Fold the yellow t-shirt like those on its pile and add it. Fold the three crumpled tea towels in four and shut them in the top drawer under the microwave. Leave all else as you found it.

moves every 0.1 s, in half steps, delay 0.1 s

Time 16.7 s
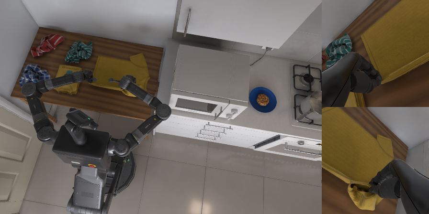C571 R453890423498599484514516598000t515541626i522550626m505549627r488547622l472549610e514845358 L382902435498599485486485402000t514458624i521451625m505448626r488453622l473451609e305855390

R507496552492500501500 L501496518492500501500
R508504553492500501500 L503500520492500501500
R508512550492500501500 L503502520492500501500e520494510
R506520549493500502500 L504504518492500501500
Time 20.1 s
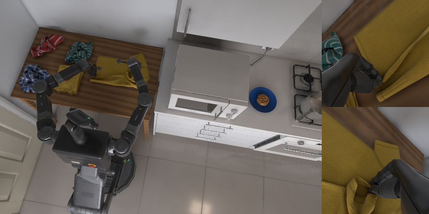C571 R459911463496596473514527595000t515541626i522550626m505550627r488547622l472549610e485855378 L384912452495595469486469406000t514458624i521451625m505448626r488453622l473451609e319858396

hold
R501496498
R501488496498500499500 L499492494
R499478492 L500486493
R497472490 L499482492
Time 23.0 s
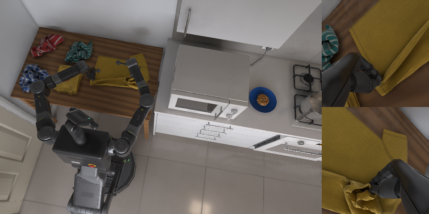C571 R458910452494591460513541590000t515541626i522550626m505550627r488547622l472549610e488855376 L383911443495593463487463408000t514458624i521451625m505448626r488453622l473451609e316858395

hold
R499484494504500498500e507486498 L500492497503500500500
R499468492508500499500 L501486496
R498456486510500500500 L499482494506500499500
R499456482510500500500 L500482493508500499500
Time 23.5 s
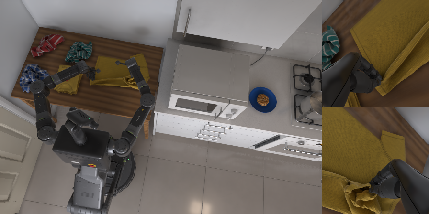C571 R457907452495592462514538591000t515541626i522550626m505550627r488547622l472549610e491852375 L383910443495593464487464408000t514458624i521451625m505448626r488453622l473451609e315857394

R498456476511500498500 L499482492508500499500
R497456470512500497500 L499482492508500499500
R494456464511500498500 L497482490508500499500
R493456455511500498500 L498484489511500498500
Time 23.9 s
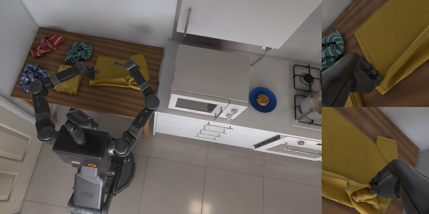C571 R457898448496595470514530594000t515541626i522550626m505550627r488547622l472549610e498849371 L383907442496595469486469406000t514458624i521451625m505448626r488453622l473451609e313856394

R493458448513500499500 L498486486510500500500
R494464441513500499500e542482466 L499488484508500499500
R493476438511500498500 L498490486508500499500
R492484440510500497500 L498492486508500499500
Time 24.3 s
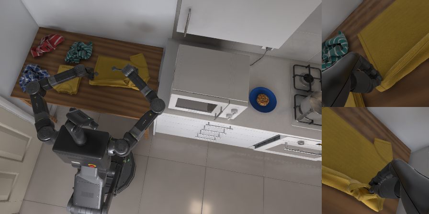C571 R456891438497598479514521597000t515541626i522550626m505550627r488547622l472549610e507845365 L383904440496597476486476404000t514458624i521451625m505448626r488453622l473451609e310856392

R490494443508498499500 L497496488506500499500
R492496447508498499500 L498496489503500500500
R493500448508500499500 L498496489503500500500
R493500452507500500500 L498496489503500500500
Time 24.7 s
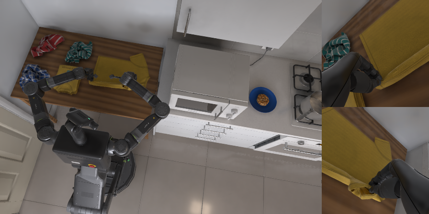C571 R454889427498599486514514598000t515541626i522550626m505550627r488547622l472549610e513845358 L382904438497598480486480403000t514458624i521451625m505448626r488453622l473451609e307856391

R492502457506500499500 L498498489503500500500
R494502464504500498500 L499498492503500500500
R497500478e505494494 L499498494
hold
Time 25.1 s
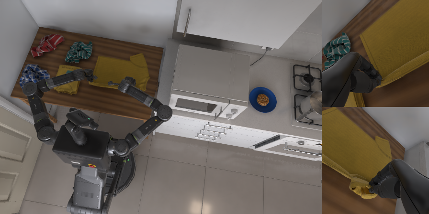C571 R453889418499600491514509599000t515541626i522550626m505550627r488547622l472549610e517845355 L382903436497598482486482403000t514458624i521451625m505448626r488453622l473451609e306856390

hold
hold
hold
hold
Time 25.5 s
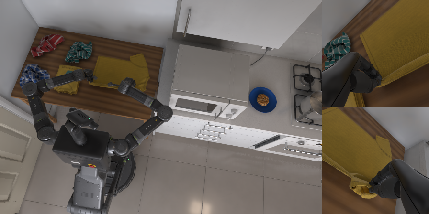C571 R453890417499600491514509599000t515541626i522550626m505550627r488547622l472549610e517844354 L382903436497598482486482403000t514458624i521451625m505448626r488453622l473451609e306856390

hold
R503494510499500502500 L500496500
R505492521496500502500 L500496503497500500500
R508492530494500501500 L499496504
R508492533493500500500 L501496506496500502500e506492505
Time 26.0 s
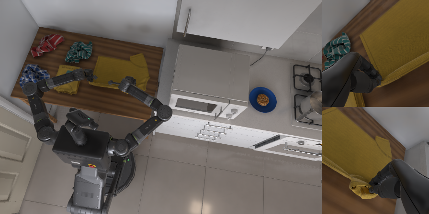C571 R453889420498599489514511598000t515541626i522550626m505550627r488547622l472549610e516844355 L382903437497598481486481403000t514458624i521451625m505448626r488453622l473451609e306856391

R508494536492500501500 L500496507494500501500e509490504
R511494540492500501500 L501496508494500501500
R511496540492500501500 L500498507496500499500
R509500541490500500500 L501500508494500501500
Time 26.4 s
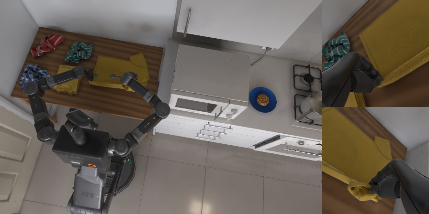C571 R455888428498598483514517597000t515541626i522550626m505550627r488547622l472549610e513844359 L382903438497597478486478404000t514458624i521451625m505448626r488453622l473451609e308854391

R508504543489500502500 L502500511494500501500
R509510546490500503500 L502500511492500501500
R510518544492500501500 L502504511492500501500
R508526543490500500500 L503506512492500501500
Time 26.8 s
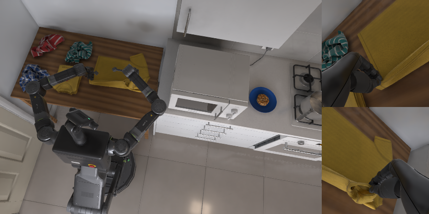C571 R457890437496597475513525596000t515541626i522550626m505550627r488547622l472549610e507844364 L383903441496596472486472405000t514458624i521451625m505448626r488453622l473451609e310854393

R507530542490500500500 L502508514494500501500
R508534540492502501500 L501508513493500500500
R507534535492500501500 L502508511493500500500
R506532529492500501500 L502510511493500502500
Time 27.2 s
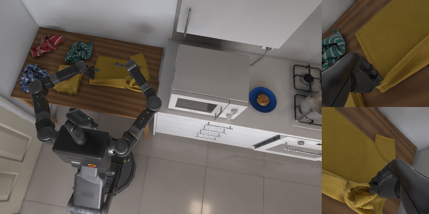C571 R459897446495595468514533594000t515541626i522550626m505550627r488547622l472549610e500848370 L383905444496594467486467407000t514458624i521451625m505447626r488453622l473451609e314855394

R504532525492500501500 L500512510493500502500
R503534522492500501500 L501512508494500501500
R501532518492500501500 L500512507494500501500
R501530516492500501500 L501514506
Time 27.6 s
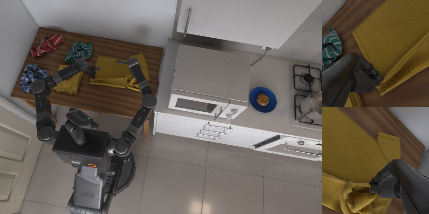C571 R460904451494592461513539591000t515541626i522550626m505550627r488547622l472549610e492851374 L383908446495593463487462408000t514458624i521451625m505447626r488453622l473451609e317856395

R502526514493500500500 L500514503497500500500
R503522510496500499500 L500510503497500500500
R500514503 L500504503497500500500
hold
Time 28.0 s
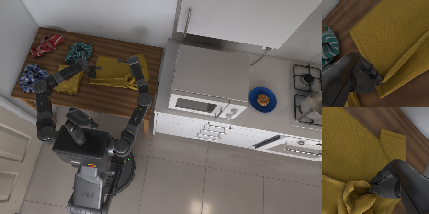C571 R460909454494590457513544589000t515541626i522550626m505550627r488547622l472549610e485854377 L383911447494592460487460409000t514458624i521451625m505447626r488453622l473451609e319858396

hold
R501496498500500500500
R501496498 L500498497
R500496497
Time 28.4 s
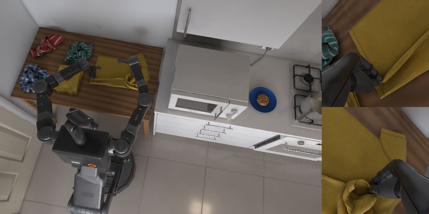C571 R460910454494590457513544589000t515541626i522550626m505550627r488547622l472549610e484854378 L384911447494591460487460410000t514458624i521451625m505447626r488453622l473451609e320858396

hold
hold
R501498498506500499500t505541478i496477488m501487492e507494500 L500496500503500500500t506464480i498519490m500512494
R500498500511500498500t504529486i497487494m500494495r499506500l499505500 L499496502508500499500t504475487i499510495m500505496r499494500l499495501
R502498501514500498500t501503496i499506500m500509498r499518502l498516501 L500496503511500498500t502499497i500493500m500492499r499487501l498486501
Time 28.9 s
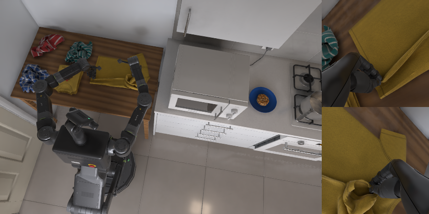C571 R460910454494591458513542590000t515541626i522550626m504550627r488547622l472549610e485854377 L384911447494592460487460409000t514458624i521451625m504448626r488453622l473451609e319858396

R500498503514500498500t501484499i500517500m501517499r499519501l499523501 L502496504514500498500t501519501i500481501m501485500r499476502l499479500
R502500504514500498500t502480499i501518500m501514499r500518500l501516500 L502498504514500498500t501523502i500483501m501486500r500484500l500481500
R501500506514500498500t501480500i501516499m501513500r501509498l502507499 L501498506514500498500i499485500m500489500r501490499l501490499
R502500507514500498500t500492500i500506499l501503499 L500498507514500498500t500507500i500494500m500496500r501497498l501496499e492496497
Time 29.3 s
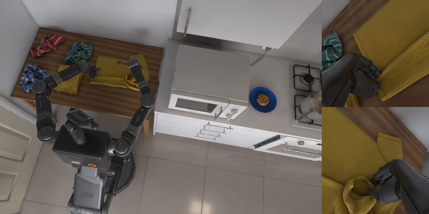C571 R460910456496594467513533593018t515531624i521565626m504564625r486566623l471570611e490854375 L384911449496595469486469406020t515470624i521436626m504434625r487432623l471432610e317858395

R500500507516500499500i500501500m500503501 L501498508514500498500
R501498508517500497500t500501500 L501498508514500498500
R503500510517500497500t500501500i500499500 L502500507514500498500
R502498511516500499500 L502498511514500498500
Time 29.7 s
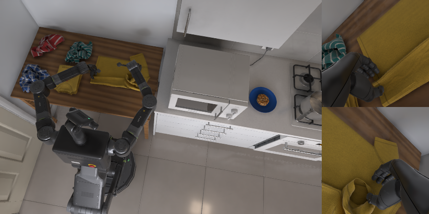C571 R461911458497597477514523596032t515523624i521571626m504570626r487571621l472572610e493854374 L384911451497598478486478403032t515477624i521430626m504430625r488430621l472428609e315858394

R501498513514500501500 L502496511514500498500
R503498517514500498500 L501498513514500498500
R503500520514500498500 L501498513513500499500
R503500522514500498500 L502498514513500499500
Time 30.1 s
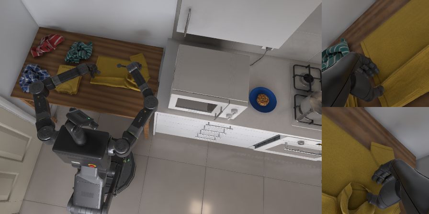C571 R461911462498599488514512598031t515523624i521570625m504570626r487571621l472572610e495855373 L385911454498599488485488402032t515477624i521430626m504430625r488429621l472428609e314859394

R505498524514500498500 L504498515514500498500
R503498522511500498500 L504498518512500497500
R503496522511500498500 L502496521511500498500
R503486527 L503488527
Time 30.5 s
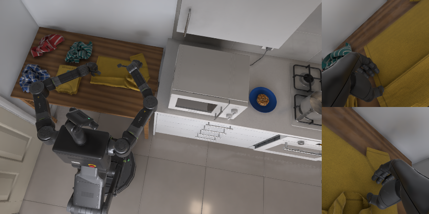C571 R462911467500600497514503599031t515523624i521570625m504570626r487571621l472572610e494856373 L385911458500600497485497401032t515477624i521430626m504430625r488429621l472428609e314860393

R503474527 L505478531503500500500
R502464521 L506466529
R503460512 L503462522
R502456504 L501458516
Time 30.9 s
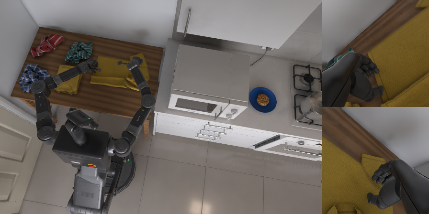C571 R463907473500600500514500599031t515523624i521570625m504570626r487571621l472572610e490855375 L386908464500600500485500401032t515477624i521430626m504430625r488429621l472428609e317859395

R500454500 L502454511e512474507
R500454497e495474504 L502450507
R500452497 L502446504
R500452497 L500446503
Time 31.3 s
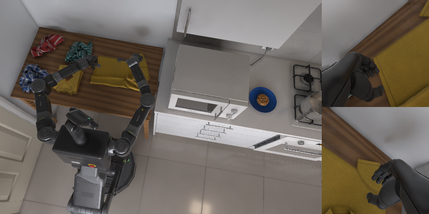C571 R463899474500600500514500599031t515523624i521570625m504570626r487571621l472572610e489851376 L387899468500600500485500401032t515477624i521430626m504430625r488429621l472428609e319854396

R500454497 L500448503
R500470497 L500466500
R500486497 L500486497
hold
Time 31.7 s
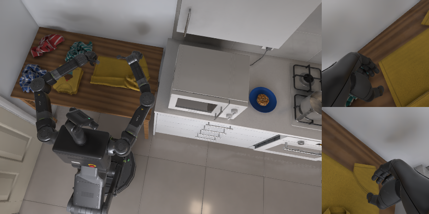C571 R463890474500600500514500599031t515523624i521570625m504570626r487571621l472573610e489847376 L387890468500600500485500401032t515477624i521430626m504430625r488429621l472428609e320850396

hold
R501502486
R501506471497500500500
R503514458
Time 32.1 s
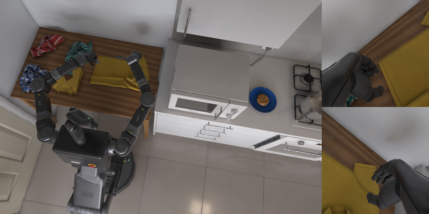C571 R463891472500600500514500599031t515523624i521570625m504570626r487571621l472573610e490847375 L387890468500600500485500401032t515477624i521430626m504430625r488429621l472428609e319850396

R502516457496500502500
R502522457494500501500
R502526460494500501500
R502532464494500501500e521508488
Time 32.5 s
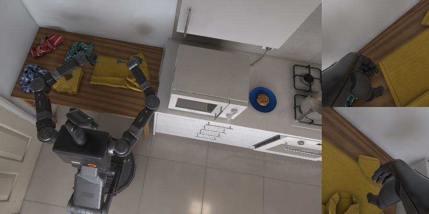C571 R463895464499600497514503599031t515523624i521570625m504570626r487571621l472573610e497848371 L387890468500600500485500401032t515477624i521430626m504430625r488429621l472428609e319850396

R501534468494500501500
R500534476
R499536482497500500500
R499538487
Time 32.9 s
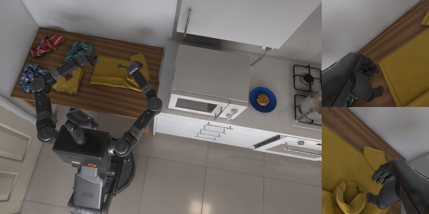C571 R464902458499600494514506599031t515523624i521570625m504570626r487571621l472573610e502850369 L387890468500600500485500401032t515477624i521430626m504430625r488429621l472428609e319850396

R498538489
R500538493
R499530494
R500516497
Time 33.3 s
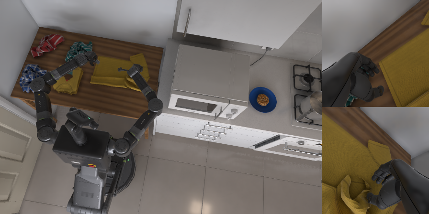C571 R464911457499600493514507599031t515523624i521570625m504570626r487571621l472573610e503855368 L387890468500600500485500401032t515477624i521430626m504430625r488429621l472428609e319850396

hold
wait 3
Rt500502500i500498500m500496499r500498500l500497500
Rt500504500i500496500m500494499r500495500l500495500
Ri500496500l501495500
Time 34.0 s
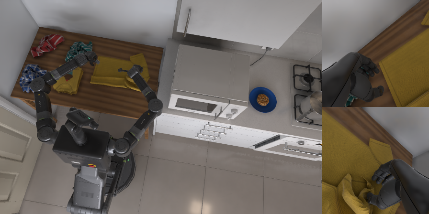C571 R464912457499600493514507599030t515524624i521570625m504569626r487570621l472572610e503856368 L387890468500600500485500401032t515477624i521430626m504430625r488429621l472428609e319850396

Rt500503500i500496500m500495500r500495500l501494500
Rt500503500i500496500m500496500r500495500l500494500
Rt500503500i500496500m500496500r500495500l500494500
Rt500503500i500496500m500496500r500495500l500494500
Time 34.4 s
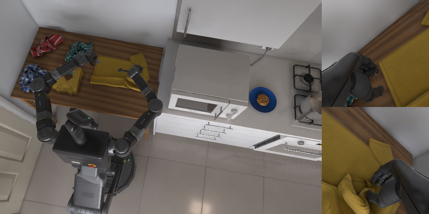C571 R464912457499600493514507599020t515528624i521564625m504562625r487564621l473564610e503856368 L387890468500600500485500401032t515477624i521430626m504430625r488429621l472428609e319850396

Rt500503500i500496500m500496500r500495500l500494500
Rt500504500i500495500m500496500r500495500l500494500
Ri500495500m500495500r500495500l500494500
Rt500504500i500495500m500496500r500495500l500494500
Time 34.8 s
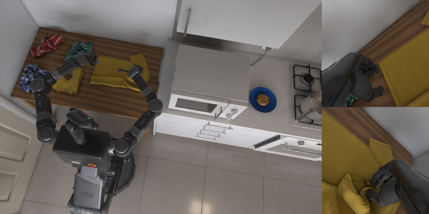C571 R463912457499600493514507599012t515531624i521559625m504557625r487557622l472557610e503856368 L387890468500600500485500401032t515477624i521430626m504430625r488429621l472428609e319850396

Rt499504500i500495500m500495500r500495500l500494499
R500498497t499504500i500495500m500495500r500495500
Rt500504500i500495500m500495500r500495500
Rt500504500i500495499m500495500r500496500
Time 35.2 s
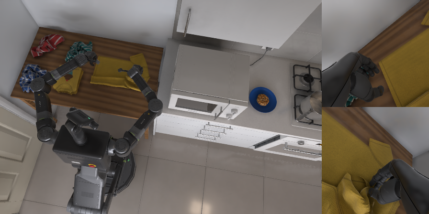C571 R463912457499600493514507599001t515536624i521553626m504551625r487551622l472550609e503856368 L387890468500600500485500401032t515477624i521430626m504430625r488429621l472428609e319850396

Rt500504500i500495498
Rt500504500i500496499
Rt500505500
Rt500506500
